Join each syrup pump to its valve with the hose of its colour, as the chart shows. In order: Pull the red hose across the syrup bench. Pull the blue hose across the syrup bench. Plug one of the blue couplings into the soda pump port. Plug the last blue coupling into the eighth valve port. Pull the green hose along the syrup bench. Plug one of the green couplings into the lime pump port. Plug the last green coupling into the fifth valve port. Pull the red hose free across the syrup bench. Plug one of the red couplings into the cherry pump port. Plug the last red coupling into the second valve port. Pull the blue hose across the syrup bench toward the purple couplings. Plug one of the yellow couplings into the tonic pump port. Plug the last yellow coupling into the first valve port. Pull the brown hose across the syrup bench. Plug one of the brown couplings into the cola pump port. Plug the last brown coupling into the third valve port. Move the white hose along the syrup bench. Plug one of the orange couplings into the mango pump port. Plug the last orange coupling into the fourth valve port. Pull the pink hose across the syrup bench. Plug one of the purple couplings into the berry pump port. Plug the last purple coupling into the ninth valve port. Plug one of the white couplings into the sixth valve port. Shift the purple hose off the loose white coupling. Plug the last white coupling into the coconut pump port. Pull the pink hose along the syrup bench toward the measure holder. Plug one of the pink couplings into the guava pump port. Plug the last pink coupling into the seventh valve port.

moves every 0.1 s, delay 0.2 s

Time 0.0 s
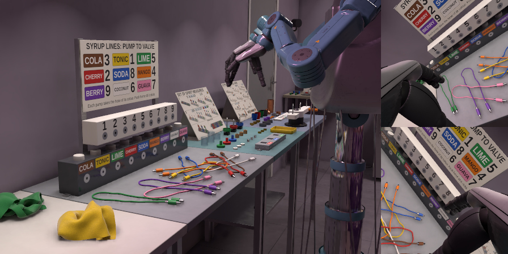C510 R555523728500600500402500521096t515488623i521606624m504606625e629507766 L548528628500600500598500479096t515512623i521394624m504394625e581511557

hold
R501490504500496501500 L498490494500503501500
R503473511500491502500 L494475486501508501500
R506460516500487503500 L490463479501512502500
R507454518500485503500 L489457475501514503500
R506452520499484503500 L488454474502514503500
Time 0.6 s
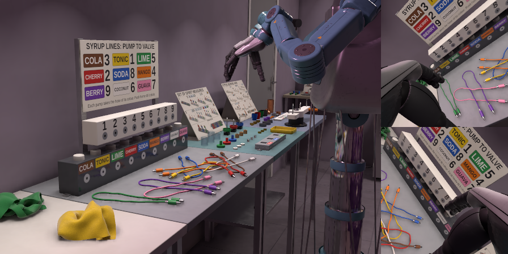C510 R556513732497600500401497510096t515488623i521606624m504606625e631502770 L546519623498600501595502469096t515512623i521394624m504394625e580505551

R506451521499483503500 L488454474502514502500
R506451521499483503500 L488455474502515502500
R506451520499483503500 L488455473502515502500
R506451520498484503500 L488454473502514502500
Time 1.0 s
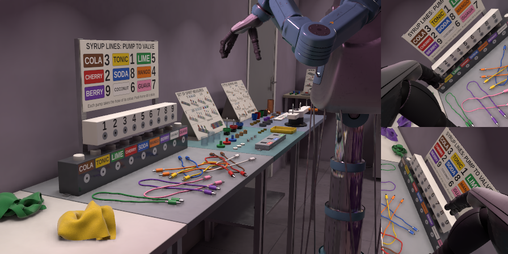C510 R559493741493600498401493485096t515488623i521606624m504606625e634491776 L541499612495600504586507449096t515512623i521394624m504394625e583492539

R506451520498484503500 L488455474502514502500
R505452521498483503500 L487455474503515501500
R505452521499483502500e490471503 L487455474503515501500
R505452520499484502500e491464503 L488455474502514502500
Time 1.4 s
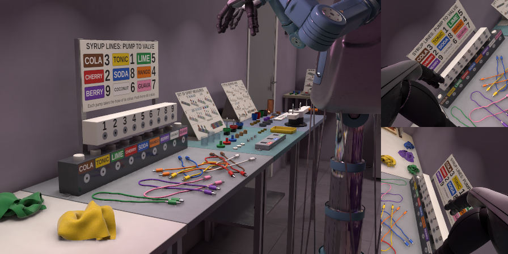C510 R561471749489599493409487461096t515488623i521606624m504606625e630482778 L536479601493599509573511432096t515512623i521394624m504394625e583483535

R506451520498484502500e494461502 L488455474502514502500
R506454520497484502500e493460500 L488456474502515501500e489472505
R505458519498486503500e491461497 L488456474502515501500e491462503
R503470513499490502500e493473495 L488457474502514501500e493460503
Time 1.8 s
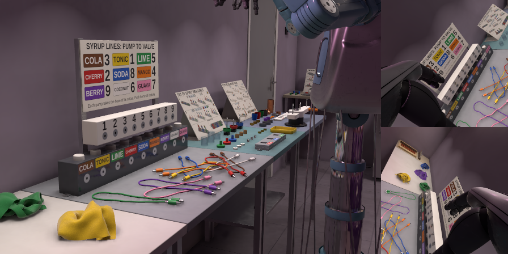C510 R564451758489598487421483441096t515488623i521606624m504606625e627465779 L530460590494599515556516419096t515512623i521394624m504394625e578474537

R501486505e497486498 L488460476502512501500e495460507
L492471483502508501500e496469506
L497486493
hold
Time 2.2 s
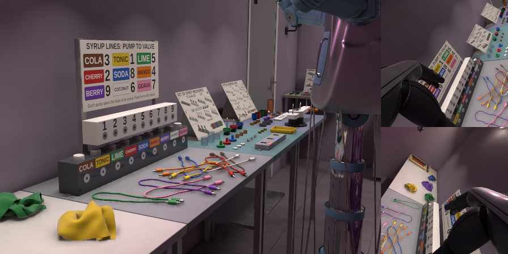C510 R564443761488598485427481434096t515488623i521606624m504606625e625458778 L526444580496598519540519410096t515512623i521394624m504394625e576458539

hold
R500500500 L499501500500500500500
R500501500
R500504500 L500503500e499505501
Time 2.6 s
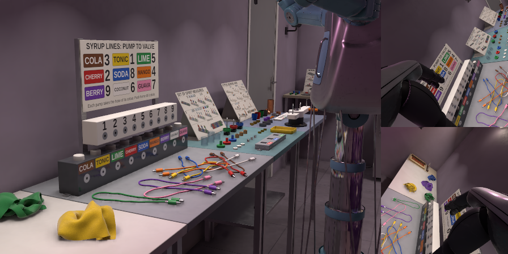C510 R565443761488598485427481434096t515488623i521606624m504606625e625458778 L526443580496598519540519410096t515512623i521394624m504394625e576457539

R500507500e498509499 L500507500e497509502
R500510500e496513499 L500511500e497513503
R499513500e496516499 L500513500e498516503
R499516500e496518499 L499516500e498517502
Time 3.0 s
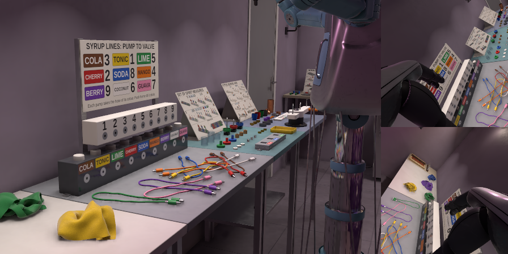C510 R565446761488598485427481434096t515488623i521606624m504606625e624461777 L526446580496598519540519410096t515512623i521394624m504394625e575461540

R500519500e496521499 L500519500e497521502
R500522500e498524500 L500522500e498524501
R500525500e500526501 L500526500e499526499
R500524500e500525501 L500524500e499524499
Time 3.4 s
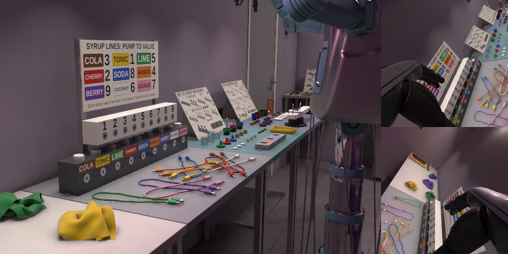C510 R564454761488598485427481434096t515488623i521606624m504606625e623470777 L526454580496598519540519410096t515512623i521394624m504394625e574470541

R500520500e499520500 L500519500e498520501
R500519500e498520500 L500519500e497520502
R500521500e497523500 L500522500e497523501
R499523500e497525500 L499524500e498525501
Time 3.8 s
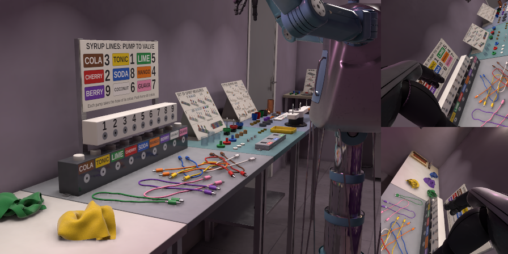C510 R564464761488598485427481434096t515488623i521606624m504606625e623480778 L526464580496598519540519410096t515512623i521394624m504394625e573479541

R500523500e497524500 L499523500e497524501
R500521500e497522500 L500520500e497522501
R500519500e498520501 L500518500e498520501
R500520500e498521501 L500520500e497521500
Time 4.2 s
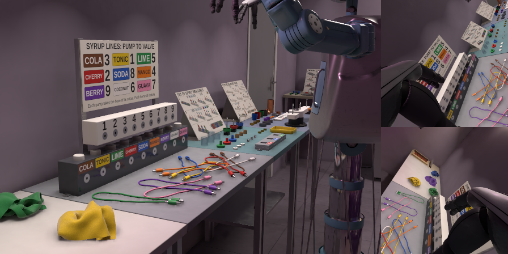C510 R564473761488598485427481434096t515488623i521606624m504606625e622490778 L526473580496598519540519410096t515512623i521394624m504394625e572490541

R500522500e497524501 L500523500e497524501
R499523500e497525501 L500524500e497525500
R499524500e497525501 L499524500e497525500
R500524500e498525501 L500524500e496525500
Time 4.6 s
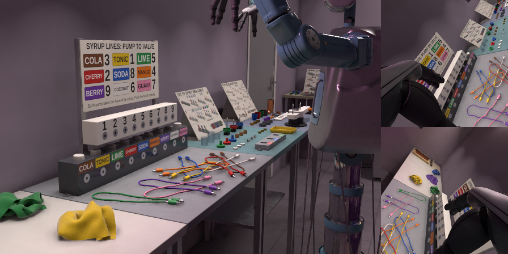C510 R564483761488598485427481434096t515488623i521606624m504606625e621500778 L526483580496598519540519410096t515512623i521394624m504394625e571500541

R500522500e497524501 L500522500e497523500
R500521500e497522501 L500520501e497522500
R500520500e497521501 L500520500e496520500
R500520500e497521501 L499520500e496521501
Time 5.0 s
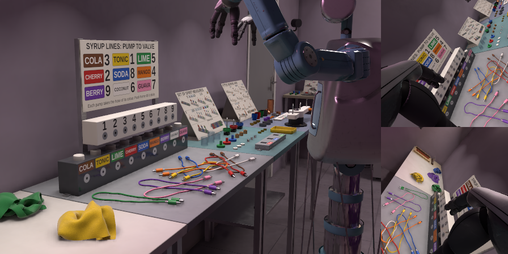C510 R564492761488598485427481434096t515488623i521606624m504606625e619510779 L525492580496598519540519410096t515512623i521394624m504394625e570510541

R500518500e497519501 L499519500e497519500
R500517500e498518501 L500517500e497518500
R500517500e498517502 L500516500e497517500
R499520500e498520502 L500520500e497520499
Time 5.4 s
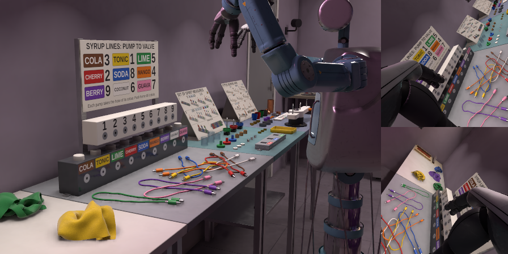C510 R564500761488598485427481434096t515488623i521606624m504606625e618519779 L525500580495598519540519410096t515512623i521394624m504394625e569519541

R499521500e497522502 L500521500e497522499
R500520500e496522501 L500520500e495522500
R500521500e496522502 L500520500e496522500
R500520500e497521502 L500520500e496521500
